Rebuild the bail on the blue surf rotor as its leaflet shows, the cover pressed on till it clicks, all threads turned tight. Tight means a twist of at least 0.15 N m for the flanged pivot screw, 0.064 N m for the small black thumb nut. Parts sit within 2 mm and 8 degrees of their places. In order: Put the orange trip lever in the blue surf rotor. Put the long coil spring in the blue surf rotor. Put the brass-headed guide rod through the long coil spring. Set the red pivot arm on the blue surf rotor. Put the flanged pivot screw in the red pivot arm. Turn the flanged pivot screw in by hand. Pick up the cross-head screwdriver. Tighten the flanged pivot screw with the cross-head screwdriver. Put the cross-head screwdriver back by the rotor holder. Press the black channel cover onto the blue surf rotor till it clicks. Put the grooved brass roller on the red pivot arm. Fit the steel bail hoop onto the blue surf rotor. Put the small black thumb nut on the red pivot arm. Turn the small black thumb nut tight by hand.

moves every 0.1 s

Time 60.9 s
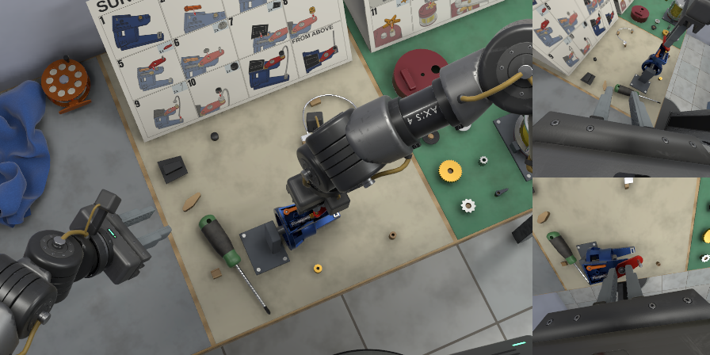C572 R518808340500600500585500553016e569705350 L455793328552571547567500425030e398724238

R501500500500437500500e495487491
R500499500500436500500
R500499500500436500500
R500499499500437500500
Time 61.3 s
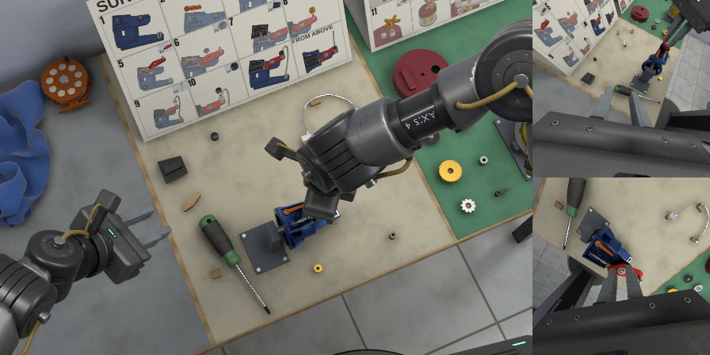C572 R518808340500600500514500599016e567700347 L455793328552571547567500425030e398724238

R501500500500437500500e497495496
R500500500500436500500
R500500500500436500500e500500500
R500500500500436500500
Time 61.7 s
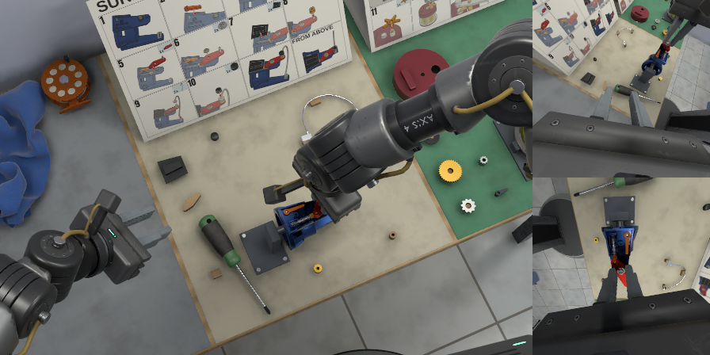C572 R518808340500600500434500575016e566698345 L455793328552571547567500425030e398724238

R501500500500441500500e501501501
R500500500500461500500
R500500500500483500500
hold
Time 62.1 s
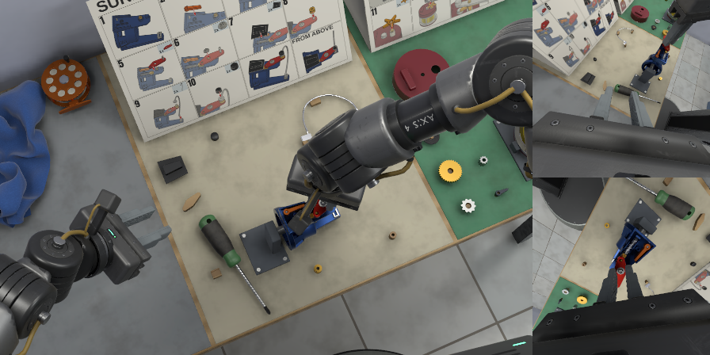C572 R518808340500600500404500528016e567698345 L455793328552571547567500425030e398724238

hold
R501501500
R501502500500500500484
hold
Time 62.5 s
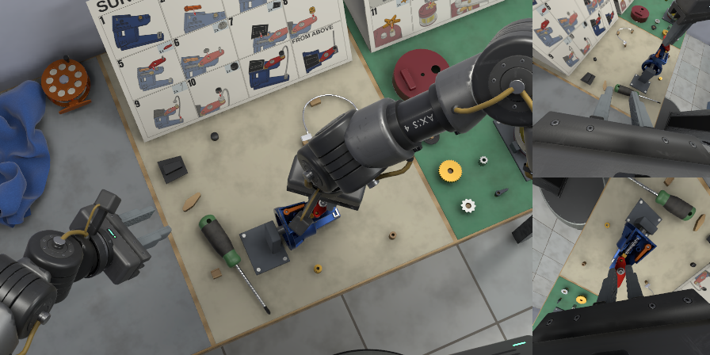C572 R518809340500600500404500527014e567698345 L455793328552571547567500425030e398724238

R500501500
hold
R499500500500504500500
R499500500500524500500
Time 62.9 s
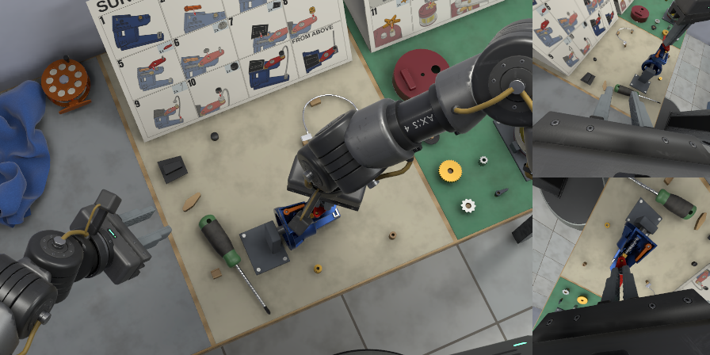C572 R518809340500600500405500531007e566698345 L455793328552571547567500425030e398724238

R499501500500547500500
R499501500500561501500
R499501500500564501500
R499501500500564501500
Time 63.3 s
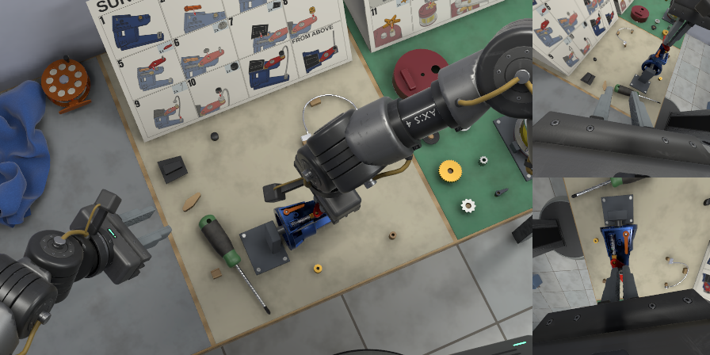C572 R518809340500600500455500590007e568703349 L455793328552571547567500425030e398724238

R499501500500565501500
R499501500500565501500e504512507
R499501500500564501500
R499501500500564500500
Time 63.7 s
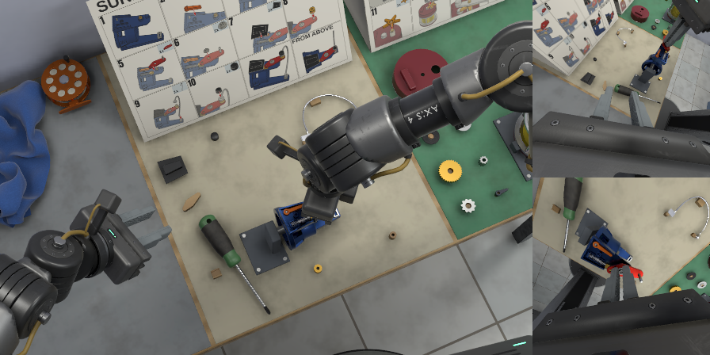C572 R518809340500600501540499592007e570707352 L455793328552571547567500425030e398724238

R499501499500564501500
R499501499500564501500
R499501499500564501500e503512506
R499501499499564501500
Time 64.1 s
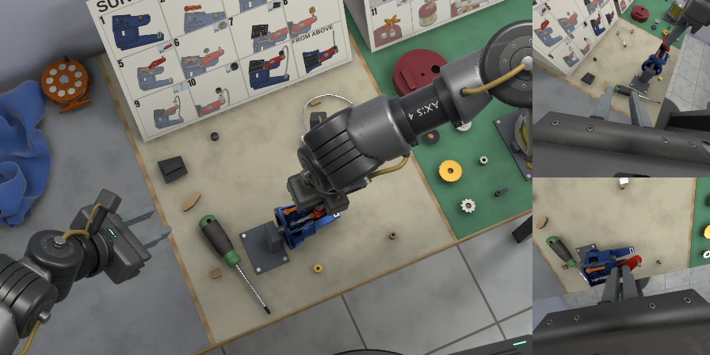C572 R518809340500600501596499529007e571713354 L455793328552571547567500425030e398724238

R499501499500564501500
R499501499500564501500e502510504
R499501499499564501500e500501500
R499501499499564501500
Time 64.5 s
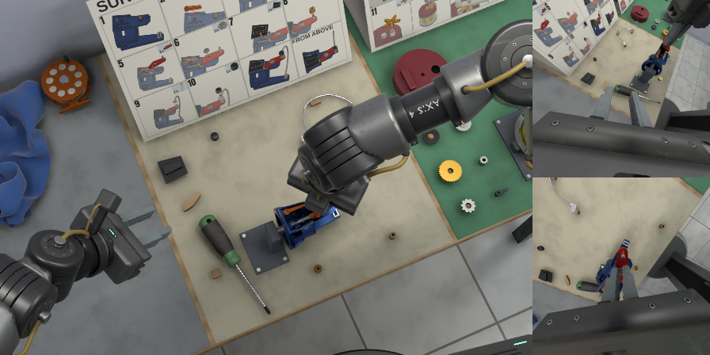C572 R518809340500600501584500446007e572716355 L455793328552571547567500425030e398724238

R499501499500564501500e501503501
R499501499500565501500e500500500
R499501499500560501510
R499501499499540501509
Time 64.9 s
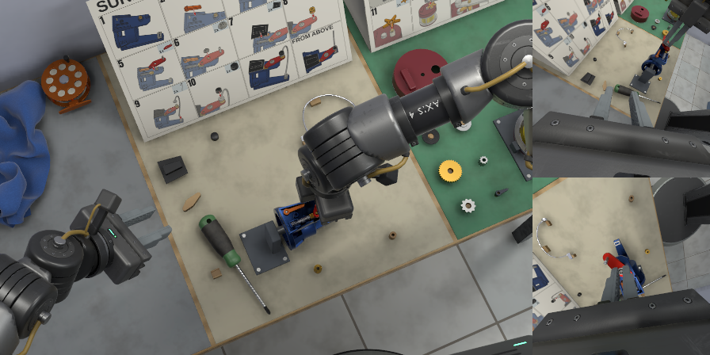C572 R518809340500600501518501402013e572716356 L455793328552571547567501425030e398724238

R499501499499518501500
hold
R500499500500496500500
R500499500500476500500e498492497
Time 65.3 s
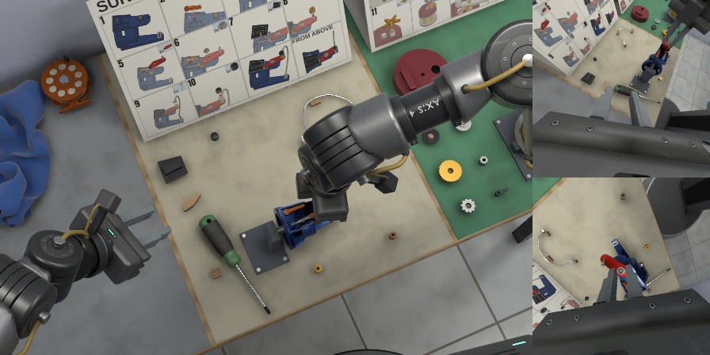C572 R518809340500600500514500401016e572717356 L455793328552571547567500425030e398724238

R500499500500454499500
R500498500500440499500
R500498500500437500500
R501499500500436500500e498485494
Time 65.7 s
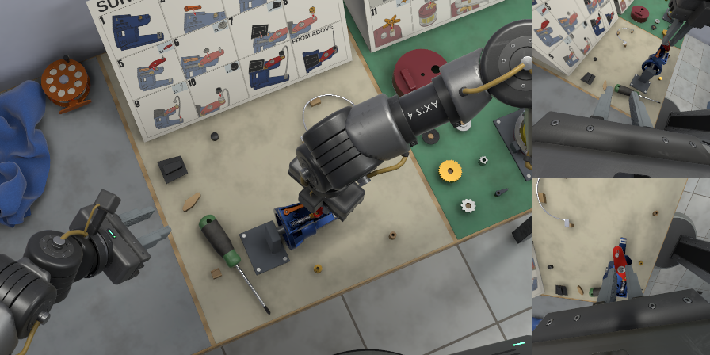C572 R518809340500600500580500440016e571713354 L455794328552571547567500425030e398724238

R501499500500437500500
R500500500500436500500
R500500500500437500500
R500500500501436500500e496486492
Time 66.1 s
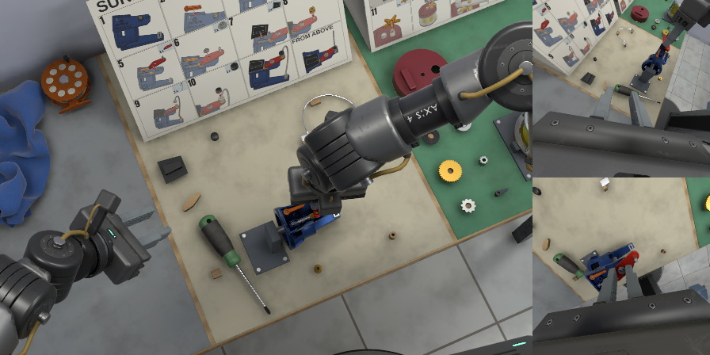C572 R518809340500600500597500523016e570708352 L455793328552571547567500425030e398724238

R500499500500436500500
R500499500500437500500
R500500500500437500500
R501500500500436500500e494487490
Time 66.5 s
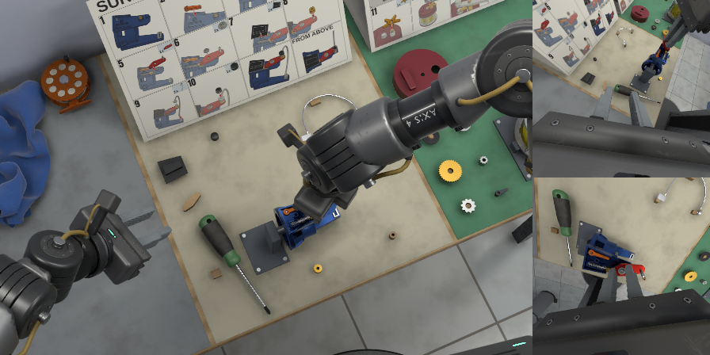C572 R518809340500600500545500589016e569703349 L455793328552571547567500425030e398724238

R501500500500436500500
R500499500500437500500
R500500499500437500500e496494494
R500500500500436500500e498496496
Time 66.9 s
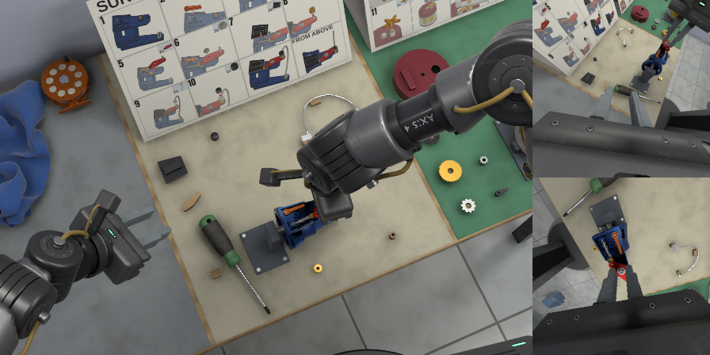C572 R518809340500600500462500593016e567699346 L455793328552571547567500425030e398724238

R500500500500436500500e500501500
R500500500500436500500e500501501
R501500500500440499500
R501500500500461500500
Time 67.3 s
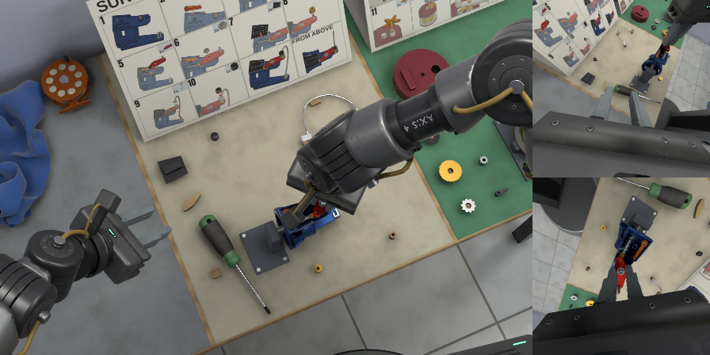C572 R518809340500600500406500535016e566698345 L455793328552571547567500425030e398724238

R500499500501483500500
hold
R500500500500500500500
hold
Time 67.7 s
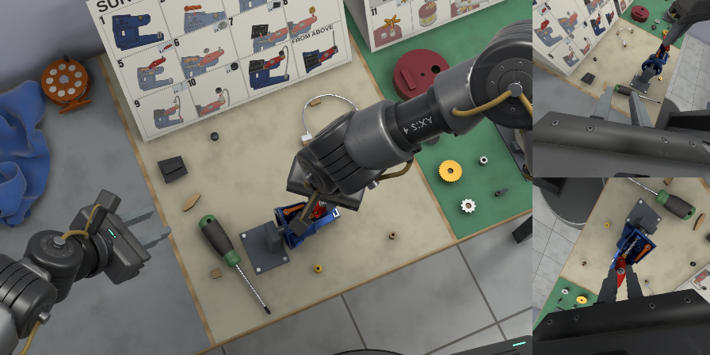C572 R518809340500600501404500528016e566697344 L455793328552571547567500425030e398724238

hold
R500501500e502505504
R500502500500500500484e502507505
hold
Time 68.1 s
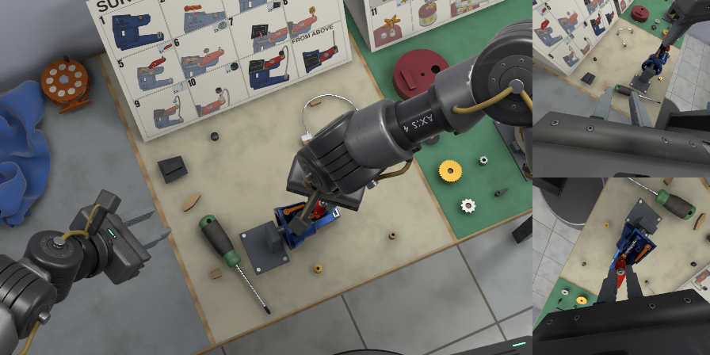C572 R518809340500600500404500528012e566699346 L455793328552571547567500425030e398724238

hold
hold
hold
hold
R499500500500513500500
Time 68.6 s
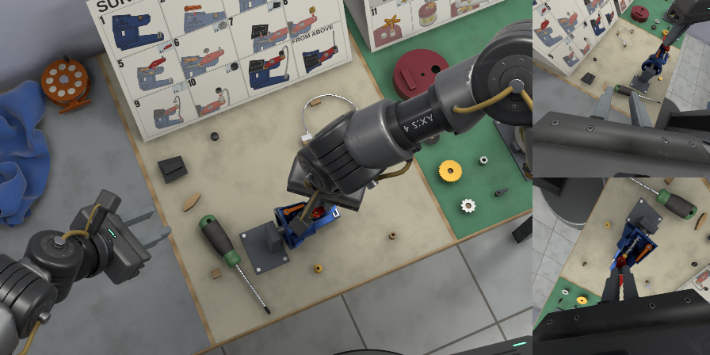C572 R518809340500600500404500529008e567699346 L455793328552571547567501425030e398724238

R499500500500536500500
R499500500500555501500
R499500500500563501500
R499500500500563501500e505511508
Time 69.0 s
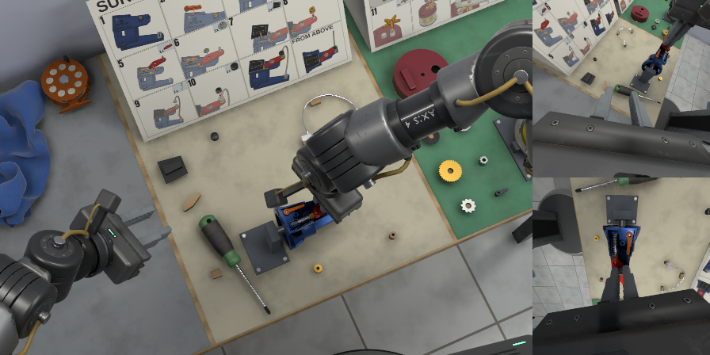C572 R518809340500600500448500585008e568703349 L455793328552571547567500425030e398724238

R500500500500564501500
R500500500500564501500
R500500500500563501500
R500500500500564500500
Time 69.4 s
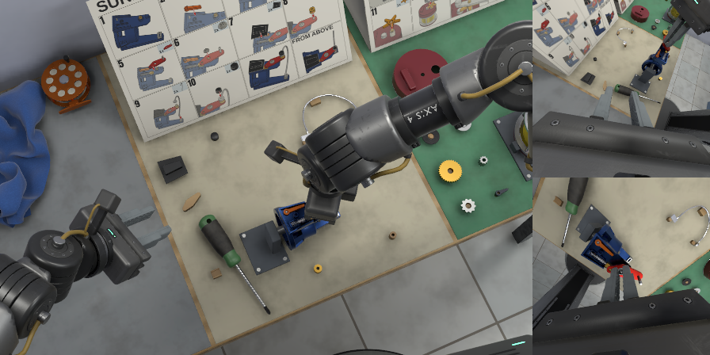C572 R518809340500600501531500595008e570708352 L455793328552571547567500425030e398724238

R499500499500564500500e502510505
R499500499500563501500
R499500499500563501500
R499500499500564501500
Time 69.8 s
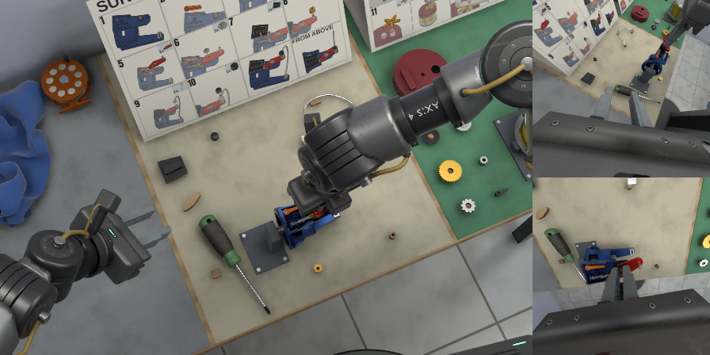C572 R518809340500600501592500538008e571712354 L455793328552571547567500425030e398724238

R499500499500564501500
R499500499500563501500e502511504
R499500499499563501500e501502501
R499500499499564501500e500499500
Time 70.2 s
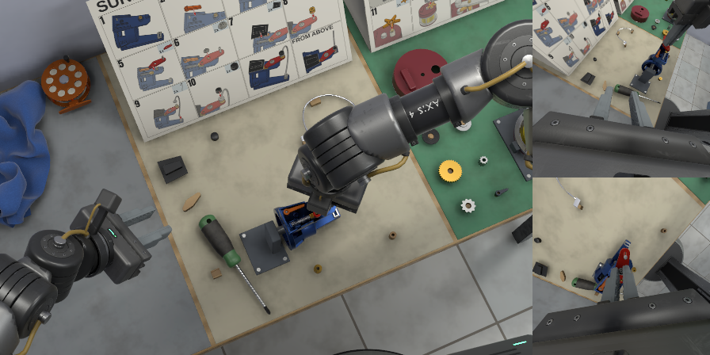C572 R518809340500600501589500455008e572716356 L455793328552571547567500425030e398724238

R499500499500563501500
R499500499500564501500e499499499
R499500499500564501500
R499500499499551501510e500501500
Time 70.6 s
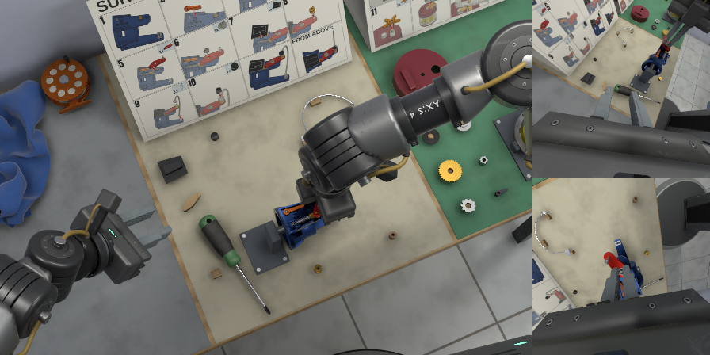C572 R518809340500600501524501403008e572716356 L455793328552571547567500425030e398724238

R499500499499527500508
hold
R500501500500501500500
R500500500500487500500
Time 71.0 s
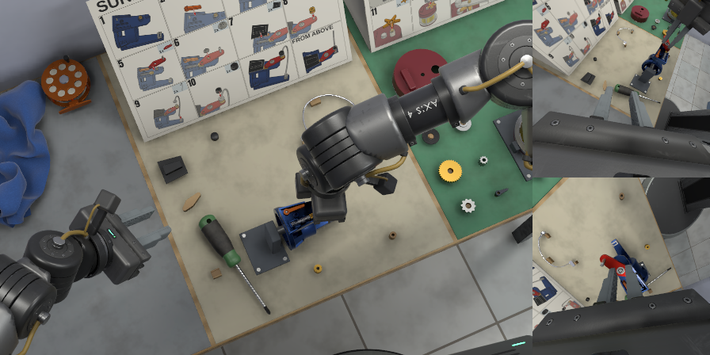C572 R518809340500600500510500401016e572717356 L455793328552571547567500425030e398724238

R500499500500464500500
R500498500500445500500
R500498500500437500500e498487495
R500499500500436500500
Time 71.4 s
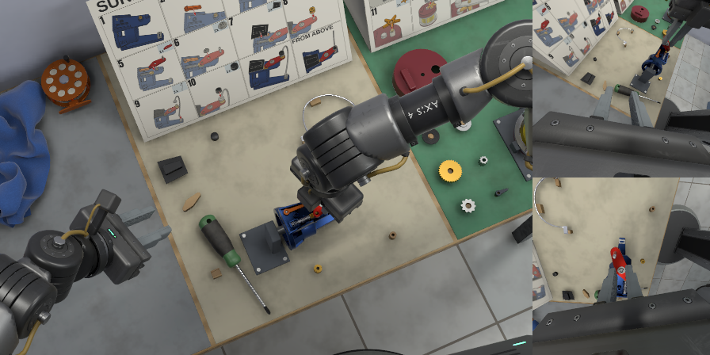C572 R518809340500600500574500433016e572714355 L455793328552571547567500425030e398724238

R501499500500436500500
R501500500500437500500e497486493
R500499500500436500500
R500500500501436500500
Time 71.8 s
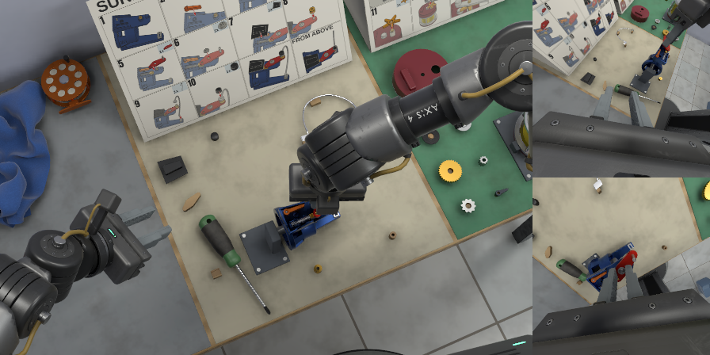C572 R518809340500600500599500513016e570708352 L455793328552571547567500425030e398725238

R500499499500437500500
R501500500500436499500e495487492
R500499500500436500500
R500500500500436500500
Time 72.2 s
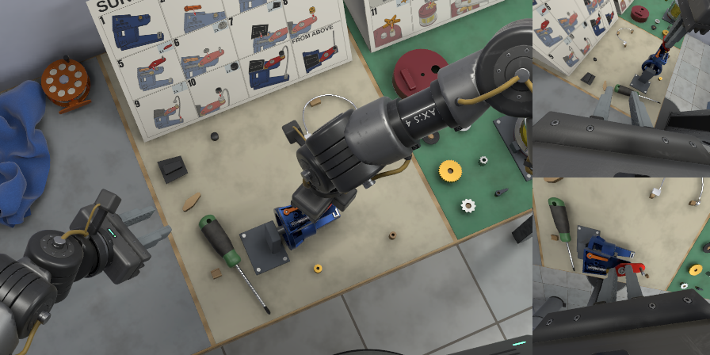C572 R518809340500600500555500584016e569704349 L455793328552571547567500425030e398724238

R500500500500436500500e495487491
R500500500500436500500
R500499500500436500500
R501500500500437500500e499496497
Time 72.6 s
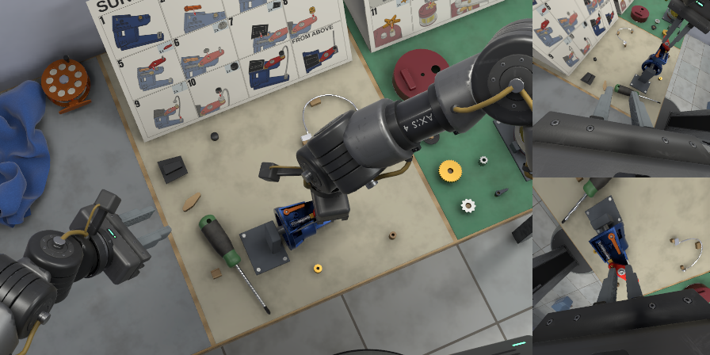C572 R518809340500600500471500596016e567699346 L455793328552571547567500425030e398724238

R501500500500436500500
R500500500500437500500e501502502
R500500500500437500500
R500500500500449500500
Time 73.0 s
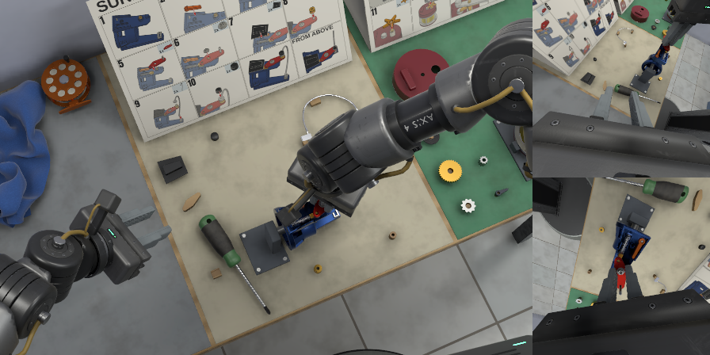C572 R518809340500600500409500541016e567699346 L455793328552571547567500425030e398724238

R500500500500471500500
hold
hold
hold
R501500500
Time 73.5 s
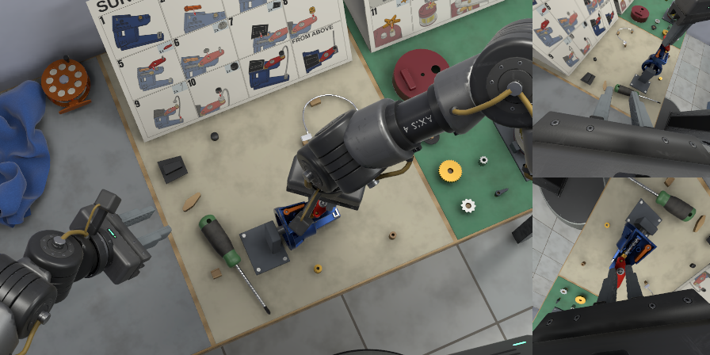C572 R518809340500600500404500527016e566698345 L455793328552571547567500425030e398724238

R501500500500500500484
hold
R501500500
hold
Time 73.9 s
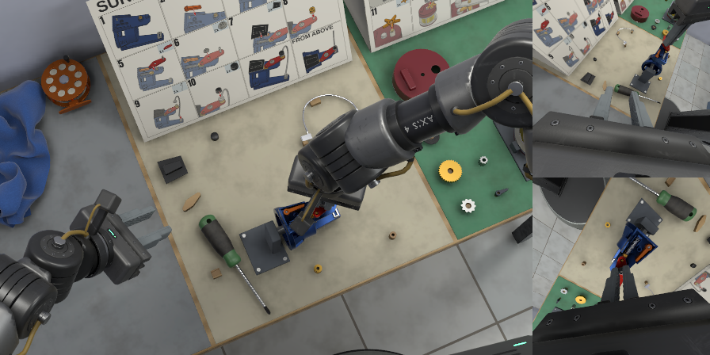C572 R518809340500600500404500527008e566698345 L455793328552571547567500425030e398724238

R500500500501504500500
R500500500501524500500
R500500500500547500500
R500500500499561501500
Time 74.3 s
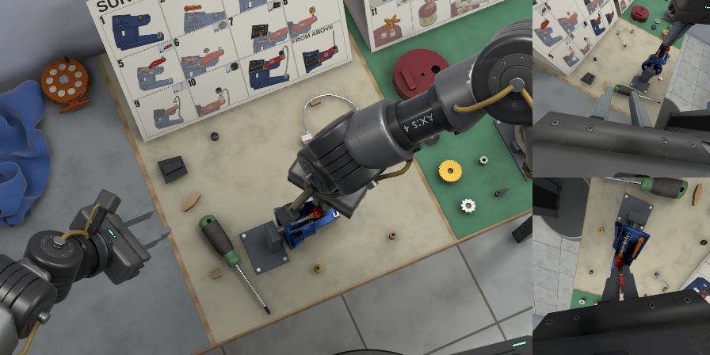C572 R518809340500600501423500563007e567699346 L455793328552571547567500425030e398724238

R500500500500563501500
R500500500500563501500
R500500500500563500500e504511507
R500500500500564500500
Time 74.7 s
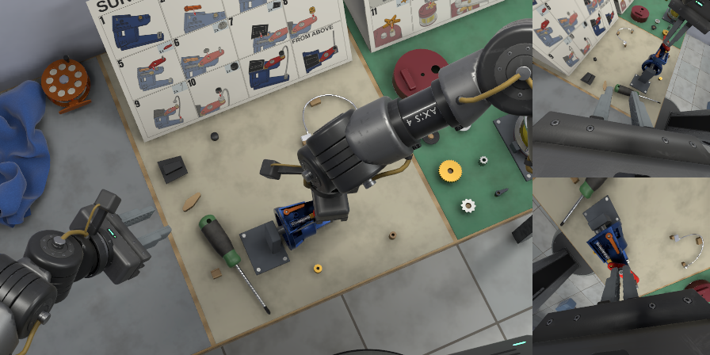C572 R518809340500600501497499600007e569705350 L455793328552571547567500425030e398724238

R500500500500563501500
R500500500500563501500
R500500500500563501500e503511506
R500500499500564501500
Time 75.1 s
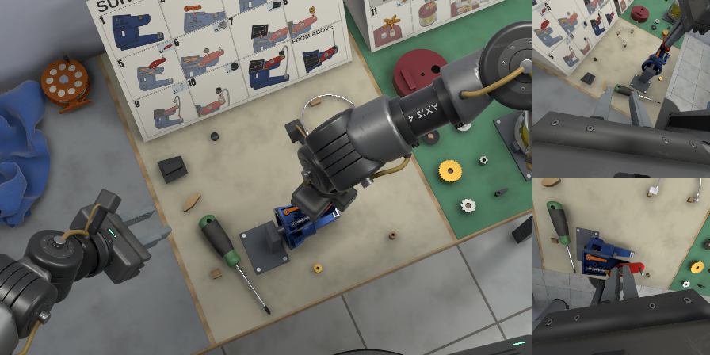C572 R518809340500600501574500567007e571709353 L455793328552571547567500425030e398724238

R500500499500564501500
R500500499499564500500
R500500499499564500500e503511505
R500500499500564501500
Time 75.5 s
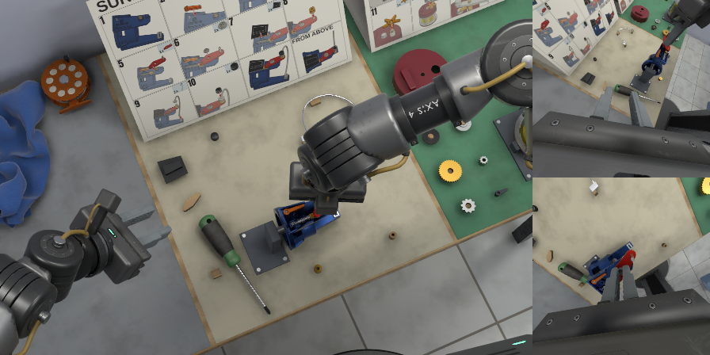C572 R518809340500600500599500486007e572714355 L455794328552571547567500425030e398724238

R500500499500563501500
R500500499500563501500e501502501
R500500499499563501500e500500500
R500501499500564500500e499497499
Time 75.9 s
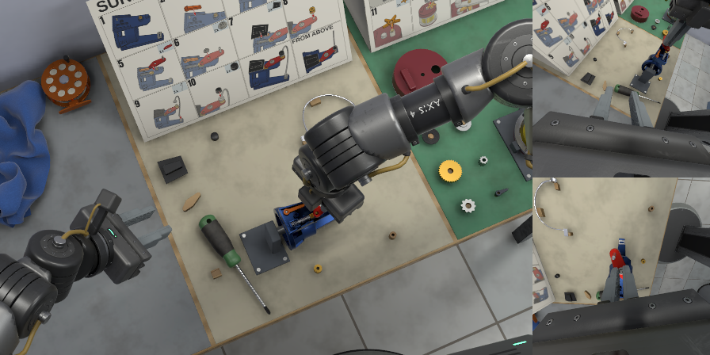C572 R518809340500600501555501416007e572716356 L455793328552571547567500425030e398724238

R500501499500561500500e499498499
R500501500500540500500
R500500500499517500500
hold
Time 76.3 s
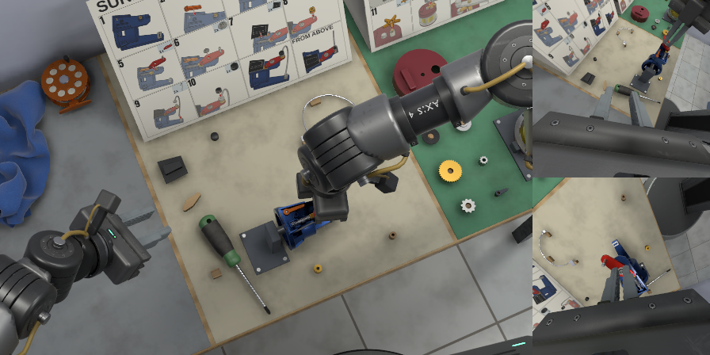C572 R518809340500600500511500401008e572716355 L455793328552571547567500425030e398724238

hold
R500500500500500500510 L500499502499490501500
R500500500500500500509 L499500504499480502515
R500498500 L499501504499474502500
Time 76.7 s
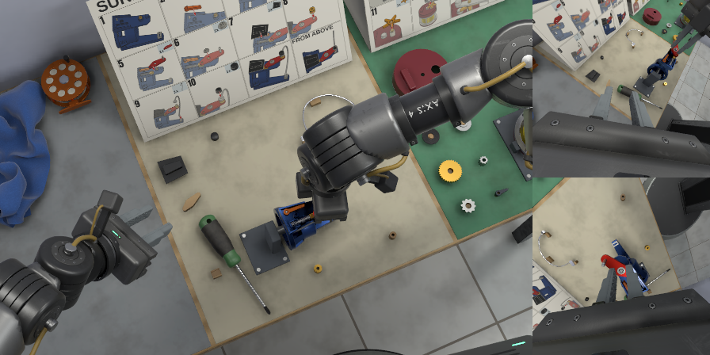C572 R518809340500600500511500401018e572716356 L455794329543572554578501438038e398724238

R500495499 L498502504499472502500
R500490500 L498504504498471502500e505489517
R501487501500499500500 L499505504497471502500
R507484505501492498500 L499506504497472502500
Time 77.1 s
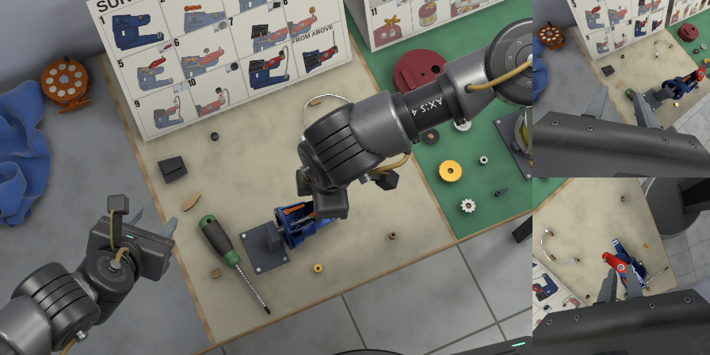C572 R518805340500600500512500401017e573714355 L454795330518575564596501472045e400721243

R513482509501483495514 L499506503497472502500
R518484513502476493500 L499506503497471502500
R521487517503474492500e504477493 L499507502497471502500e532477563
R524490520504473492500e504471489 L499507502497471502500e541478568
